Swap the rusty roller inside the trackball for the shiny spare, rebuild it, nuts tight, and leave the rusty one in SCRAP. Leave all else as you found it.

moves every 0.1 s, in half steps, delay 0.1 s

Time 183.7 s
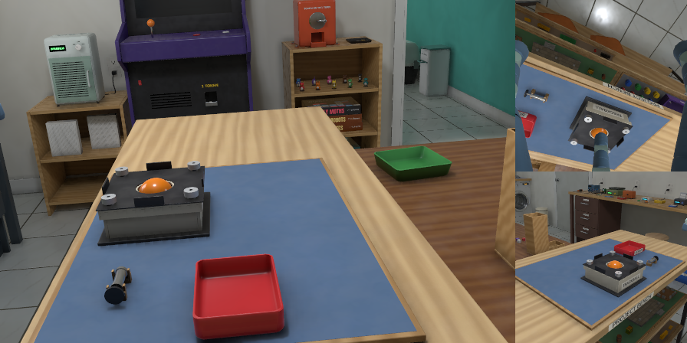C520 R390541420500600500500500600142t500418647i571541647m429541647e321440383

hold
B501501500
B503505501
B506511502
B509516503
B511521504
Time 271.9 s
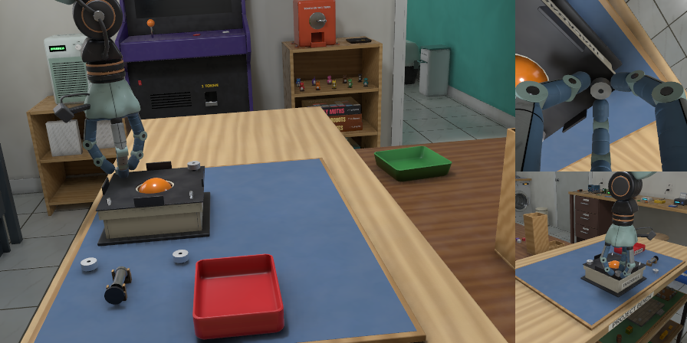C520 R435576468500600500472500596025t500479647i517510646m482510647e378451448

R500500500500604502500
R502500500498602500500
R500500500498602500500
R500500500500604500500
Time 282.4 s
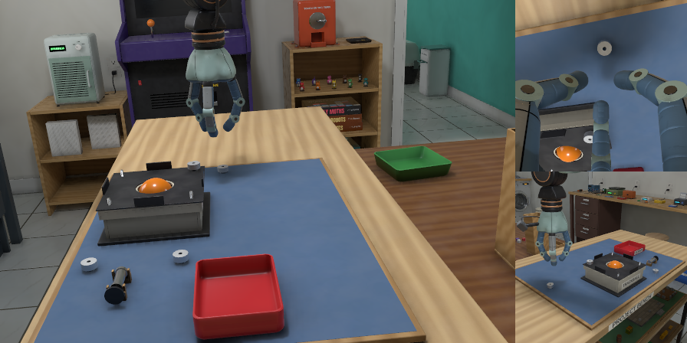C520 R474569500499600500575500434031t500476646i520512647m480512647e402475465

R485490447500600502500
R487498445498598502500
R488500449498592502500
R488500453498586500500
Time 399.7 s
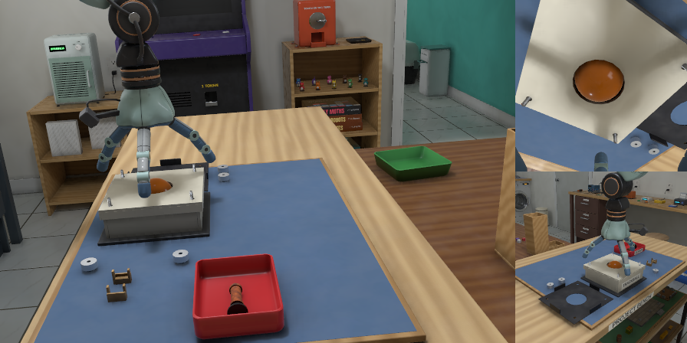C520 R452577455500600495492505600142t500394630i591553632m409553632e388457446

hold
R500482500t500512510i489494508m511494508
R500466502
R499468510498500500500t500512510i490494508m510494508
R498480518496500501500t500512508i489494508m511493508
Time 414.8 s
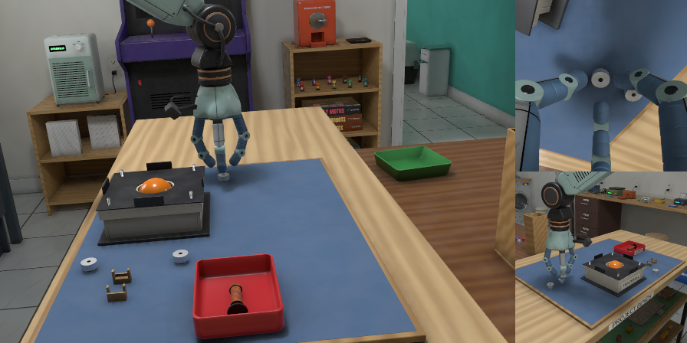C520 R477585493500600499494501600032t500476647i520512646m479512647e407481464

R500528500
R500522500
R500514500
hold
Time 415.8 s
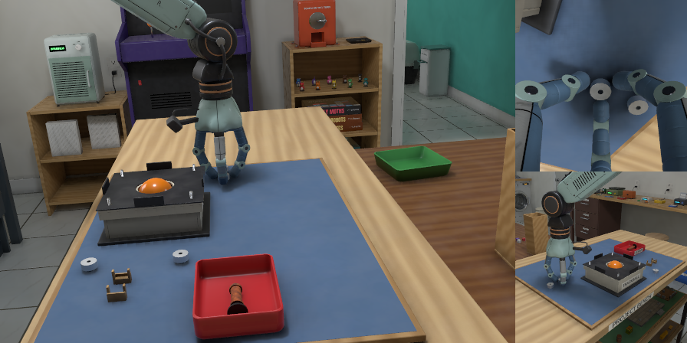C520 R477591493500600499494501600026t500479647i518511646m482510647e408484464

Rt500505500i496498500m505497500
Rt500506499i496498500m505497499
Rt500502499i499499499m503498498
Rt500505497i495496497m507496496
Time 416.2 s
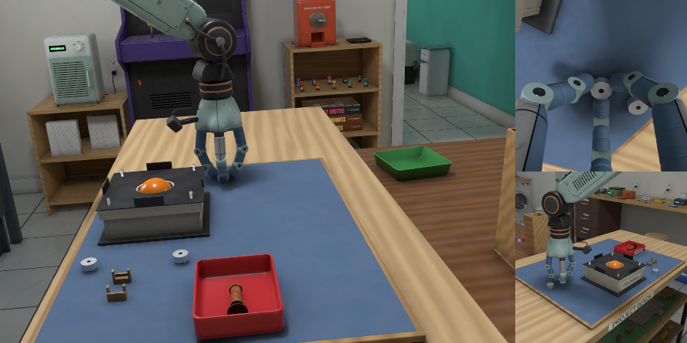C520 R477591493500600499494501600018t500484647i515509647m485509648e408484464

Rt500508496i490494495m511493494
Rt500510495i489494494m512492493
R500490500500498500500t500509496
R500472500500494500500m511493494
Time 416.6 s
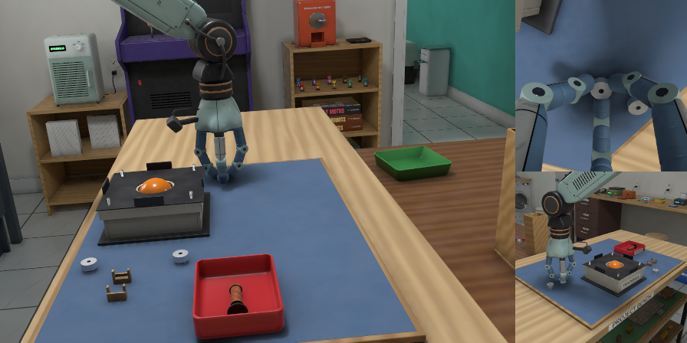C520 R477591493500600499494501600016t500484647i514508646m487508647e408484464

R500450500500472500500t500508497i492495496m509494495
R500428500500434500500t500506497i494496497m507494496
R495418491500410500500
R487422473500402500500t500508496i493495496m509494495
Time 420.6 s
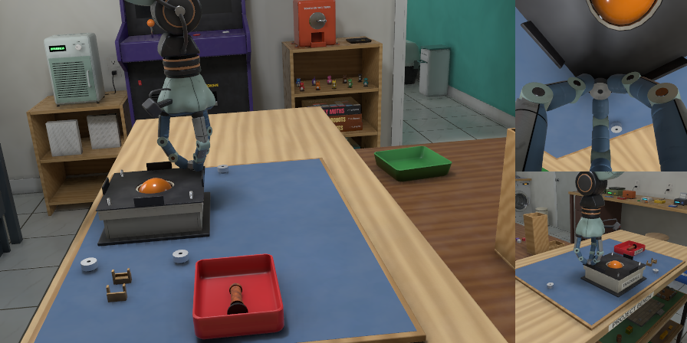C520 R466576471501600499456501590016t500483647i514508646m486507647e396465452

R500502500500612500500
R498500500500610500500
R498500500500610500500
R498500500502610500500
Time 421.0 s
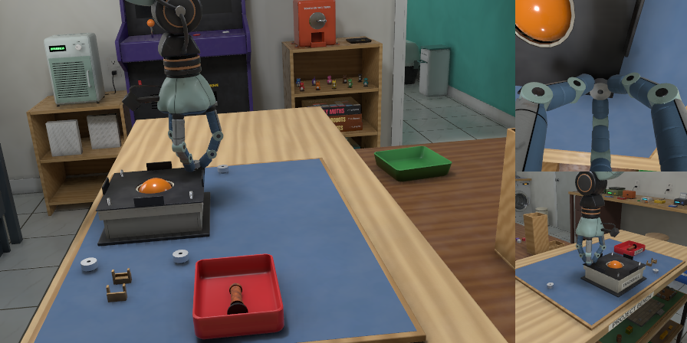C520 R466576471501600499538500593016t500484646i513508646m486507647e397465452

R498500500502610500500
R498500500502610502500
R498500502500610502500i492493495m511492494
R498500502500610500500
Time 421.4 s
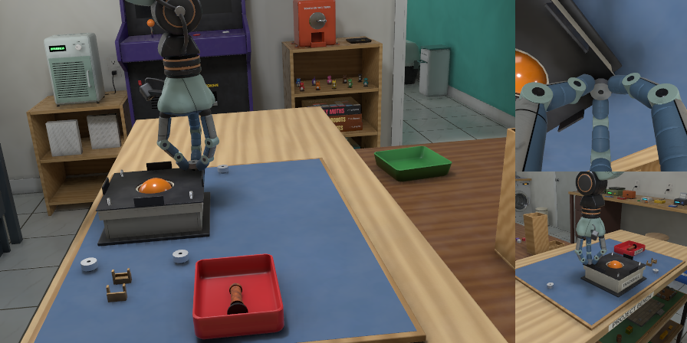C520 R466576471500600500594500535016t500484646i513509646m485508647e397465452

R498500502500608500500
R498500502502610500500
R498500502502610500500
R498500502502612500500
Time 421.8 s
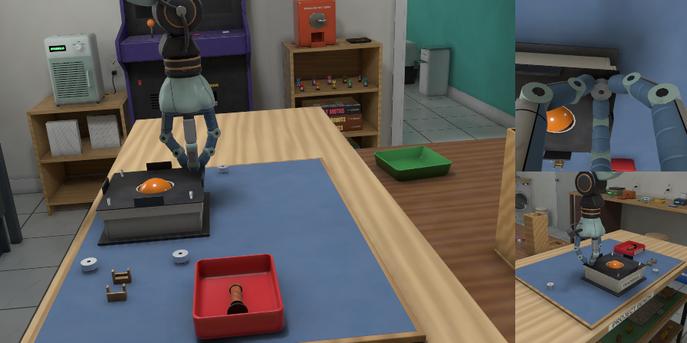C520 R466576471500600499589500454016t500485646i514509646m486508647e397465452

R498500502500610500500
R500500502500610500500
R500500502502610500500
R500500502502610500500
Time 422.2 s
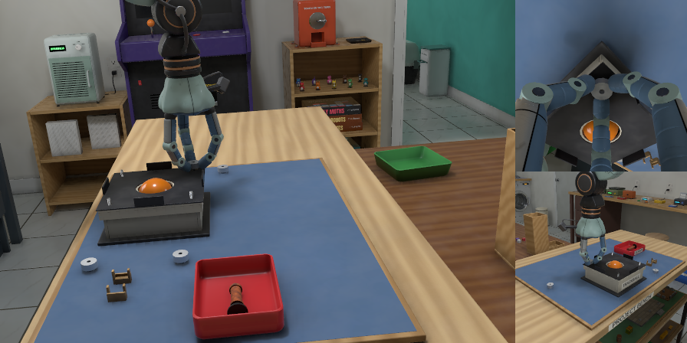C520 R466576471500600499525499403016t500485646i514508646m486508647e397465452

R500500502500610500500
R500500502500610500500
R500500502500612500500
R500500500500604500500
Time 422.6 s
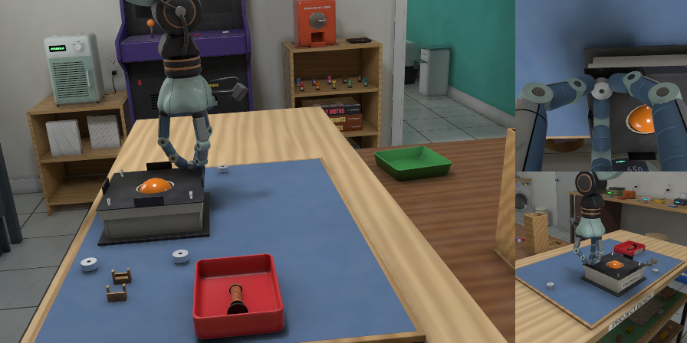C520 R466576471500600500445500416016t500485646i515508646m487508647e397465452

R500500500500564500500
hold
hold
hold
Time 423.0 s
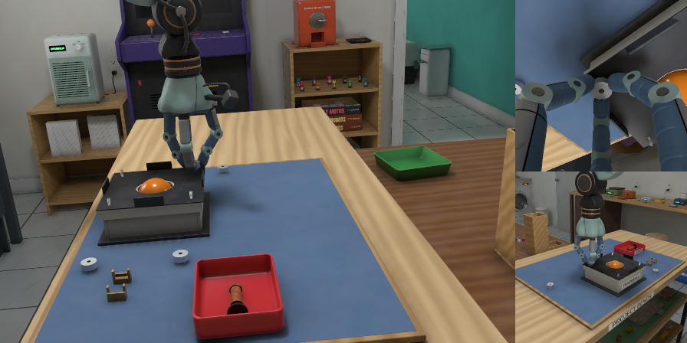C520 R466576471500600499412500452016t500484646i515508646m487508647e397465452

R500500500500498500500t500505498i494497497m505496497
R500500500500490500500t500501500i499500500m501500500
R500500500500452500500t500498500i502501500m498501500
R500500500500412500500t500496500i504502500m496502500
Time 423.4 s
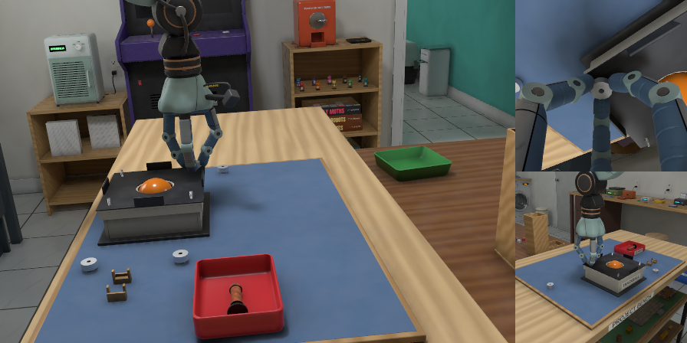C520 R466576471500600499416500445018t500483647i515509646m486509647e397465452

R500500500500396500500
R500500500500394500500m498501500
R500500500500394500500i500500501m498501500
R500500500500392500500t500499500
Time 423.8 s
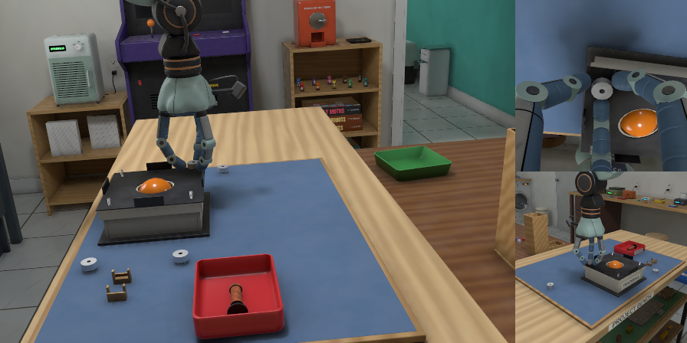C520 R466576471500600499479500402025t500480647i519510646m483510647e397465452

R500500500500392500500
R500500500500392500500
R500500500500392500500i500501500
R500500500500392500500
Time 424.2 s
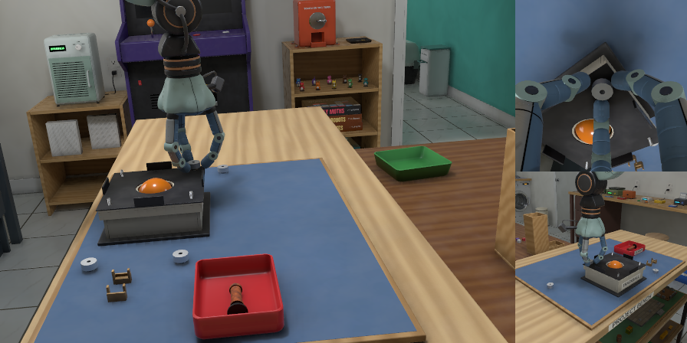C520 R466576471500600500557500418026t500479647i518510647m482511647e397465452

R500500500500392500500
R500500500500392500500
R500500500500392500500
R500500500500394500500
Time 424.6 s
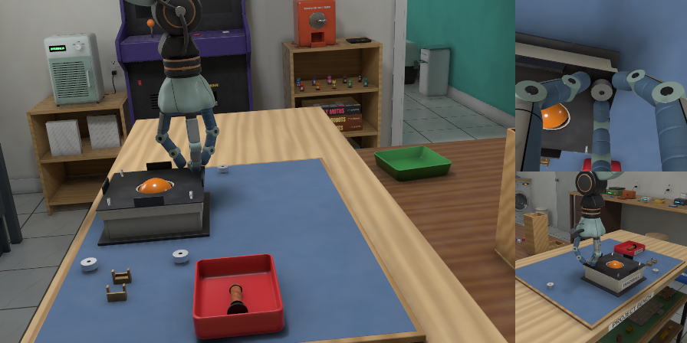C520 R466576471500600500599500485026t500479647i518511647m482511647e397465452

R500500500498392500500
R500500500498394500500
R500500500500392500500
R500500500500392500500
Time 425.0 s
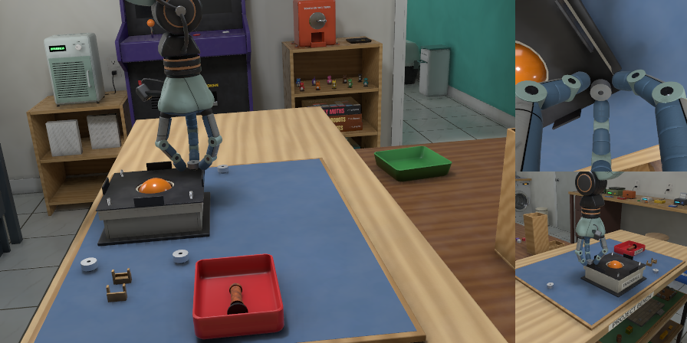C520 R466576471500600499579500562026t500479647i518511647m482511647e397465452

R500500500500392500500
R500500500500392500500
R500500500500392500500
R500500500500392500500
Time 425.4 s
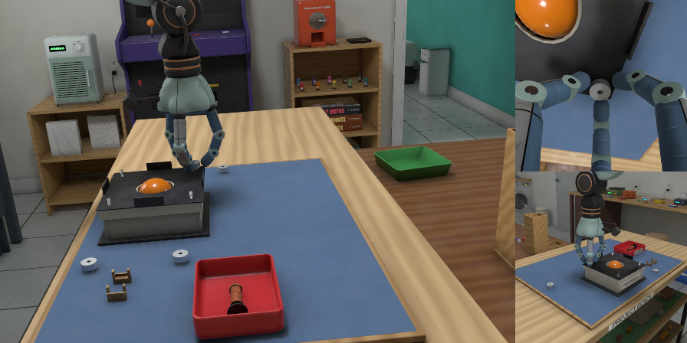C520 R466576471500600500509500600026t500479647i518511647m482511647e397465452

R500500500498394500500
R500500500498394498500
R500500500500392500500
R500500500500400500500
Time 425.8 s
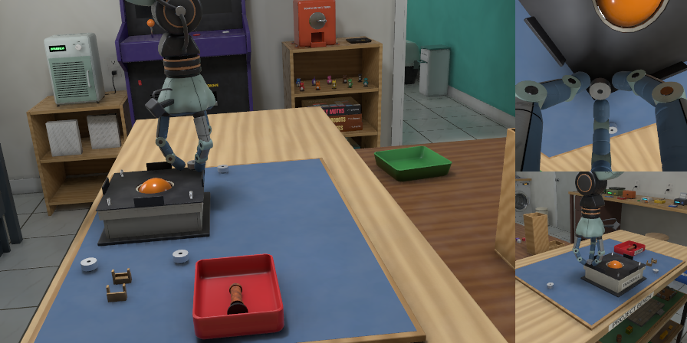C520 R466576471500600499434501575026t500479647i518511647m482511647e397465452

R500502500500438500500
R500500500500478500500
hold
hold
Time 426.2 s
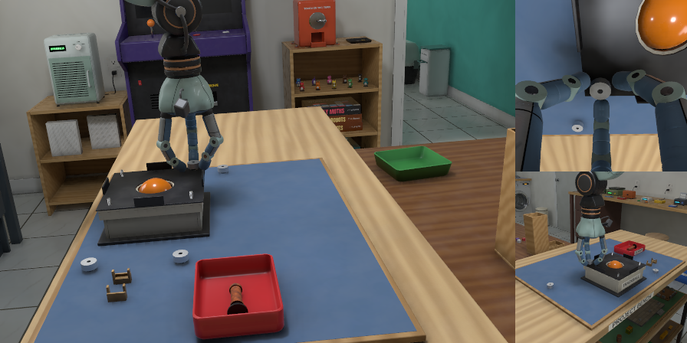C520 R466576471500600500410500544026t500479647i518511647m482511647e397465452

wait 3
Rt500505500i495497500m505497500
hold
Rt500505500i495497500m505497500
R500500500t500500499i494497499m505497499
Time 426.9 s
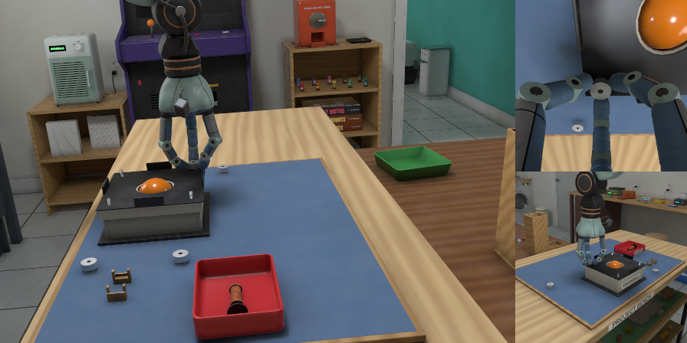C520 R466576471500600500410500545019t500482647i515509647m485509647e397465452

Rt500503499i496497498m504497498
Rt500507497i492495495m507495496
Rt500511496i489493493m511494494
Ri488493493
R500500500500524500500m511494494
R500500500500568500500
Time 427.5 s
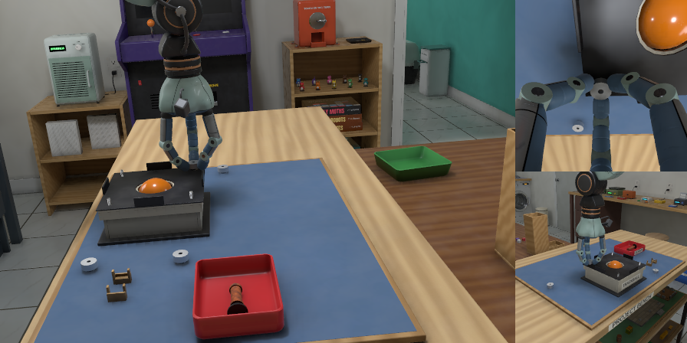C520 R466576471500600500412500547016t500483647i514508647m486508647e397465452

R500500500500598500500t500508497i490495495m509494495
R500500500500608500500t500507497i491495496m508495496
R500500500500608500500t500508496i490495495m509494495
R500500500502610500500t500509496i489494494m510494494
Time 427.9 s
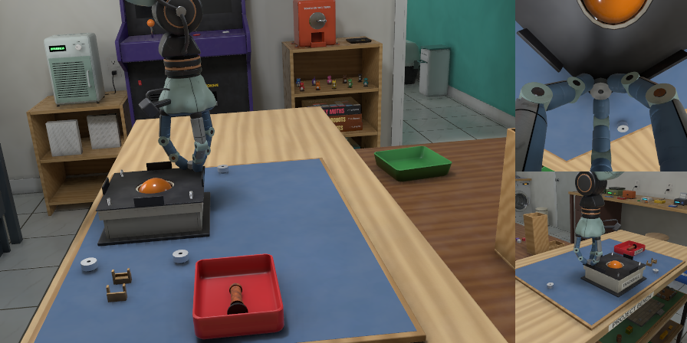C520 R466576471500600499464501593016t500483647i514508647m487508647e397465452

R500500500502610500500i488493494m511493494
R500500500500606500500t500509496
R500500500500608500500
R498500500500608500500
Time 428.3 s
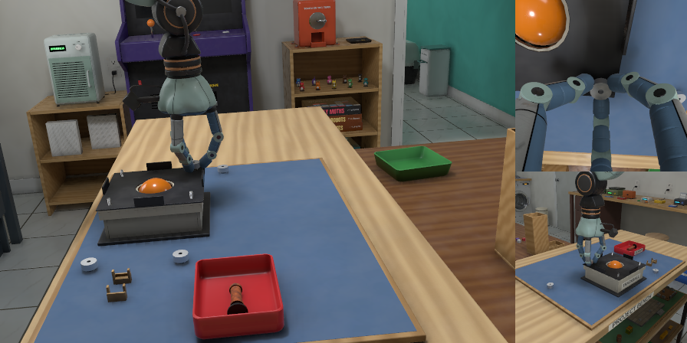C520 R466576471500600499544500590016t500483647i514508647m487508647e397465452

R498500500502608500500
R500500500502608500500
R500500500500608500500
R498500500500608500500
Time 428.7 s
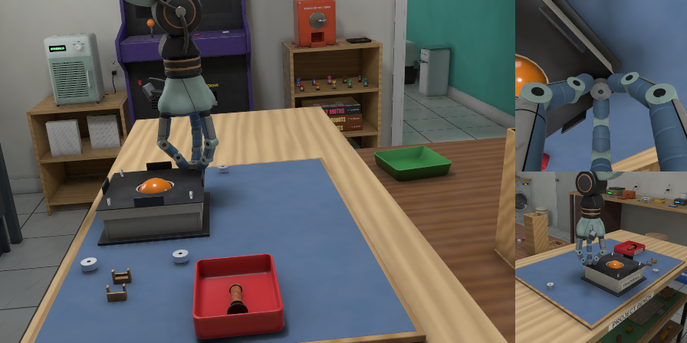C520 R466576471500600500596500530016t500483647i514508647m486508647e397465452

R498500500502610500500
R500500500502608500500
R500500500500608500500
R500500502500608500500
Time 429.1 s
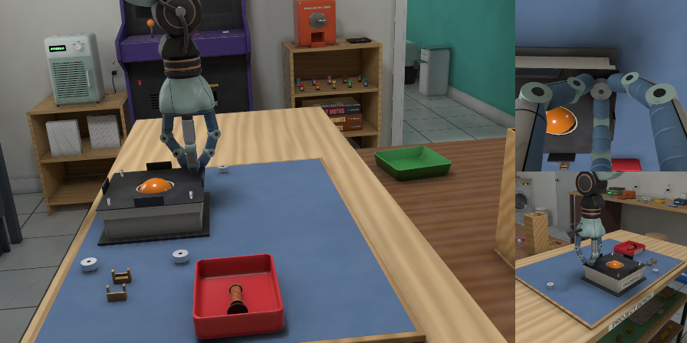C520 R466576471500600500586499450016t500483647i514508647m487508647e397465452

R500500502502608500500
R500500500502608500500
R500500500500608500500
R500500502500608500500
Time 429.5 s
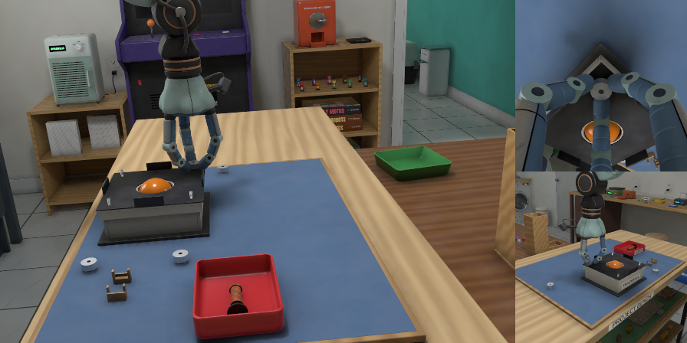C520 R466576471500600500522500403016t500483647i514508647m487508647e397465452

R500500502500608500500
R500500500500608500500
R500500500500608500500
R500500500500606500500
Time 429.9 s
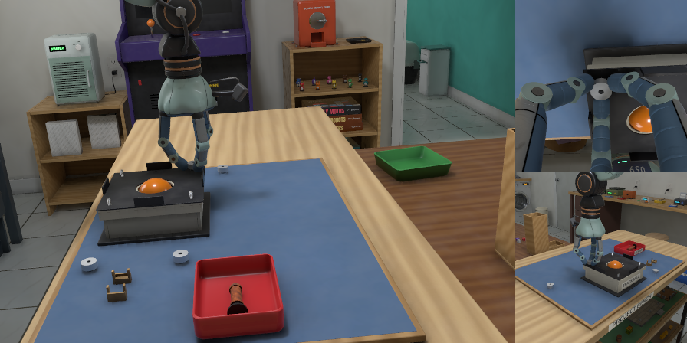C520 R466576471500600499444500417016t500483647i514508647m487508647e397465452

R500500500500582500500
R500500500500542500500
Rt500507497i489495494m509494495
Rt500506497i491496495m507495496
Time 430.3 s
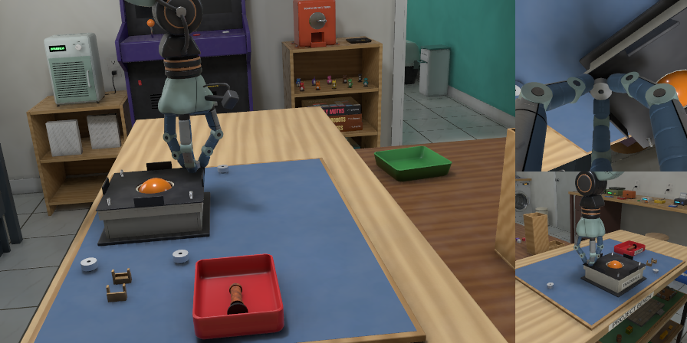C520 R466576471500600499412500453016t500483647i514508647m487508647e397465452

hold
R500500500500498500500t500503499i495498498m504497498
R500500500500496500500t500501500i500500501m501500500
R500500500500472500500t500498500i502501500m498501500
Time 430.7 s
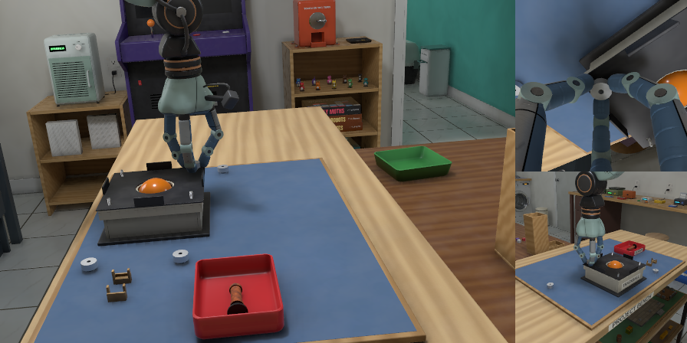C520 R466576471500600499412500452017t500483647i514508647m486508647e397465452

R500500500500430500500t500496500i503502500m497502500
R500500500500402500500t500496500i503501500m497502500
R500500500500394500500t500498500i503501500
R500500500500394500500m498501500
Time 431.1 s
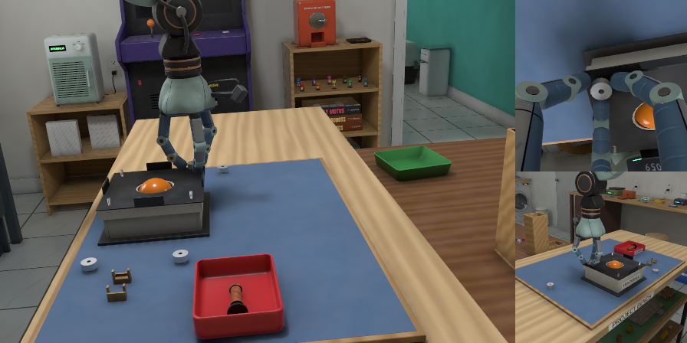C520 R466576471500600499451500413025t500479647i517510647m483510647e397465452

R500500500500394500500
R500500500500392500500
R500500500500392500500
R500500500500394500500
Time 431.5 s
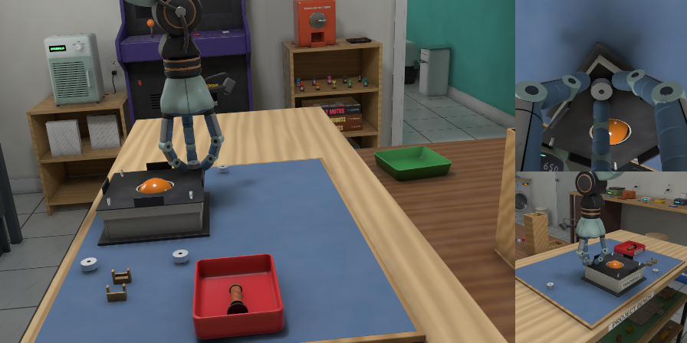C520 R466576471500600500529499404027t500479647i519511647m482511647e397465452

R500500500500392500500
R500500500500392500500
R500500500500394500500i500500499
R500500500500392500500
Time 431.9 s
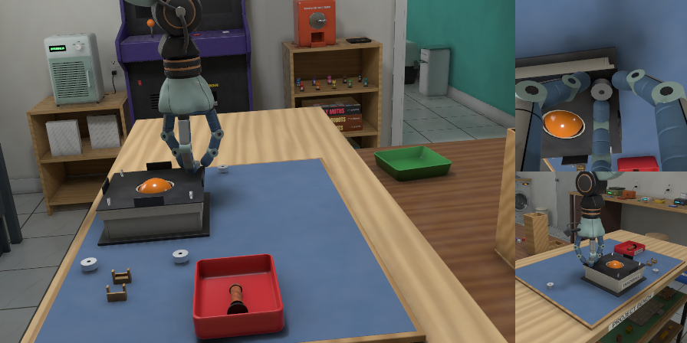C520 R466576471500600500590500456027t500479647i519511647m482511647e397465452

R500500500498392500500
R500500500498392500500
R500500500500392500500
R500500500500392500500
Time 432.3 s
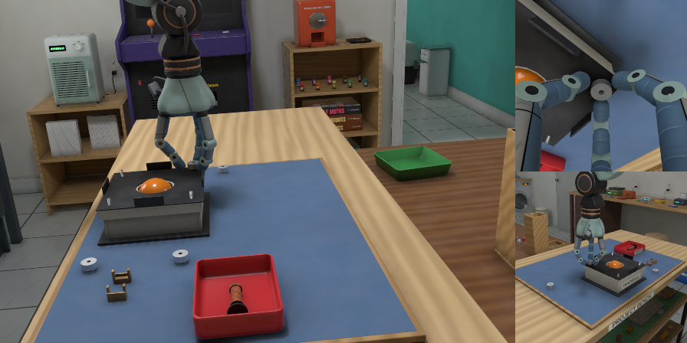C520 R466576471500600499594500535027t500479647i518510646m482511647e397465452

R500500500500392500500
R500500500500392500500
R500500500498394500500
R500500500498392500500
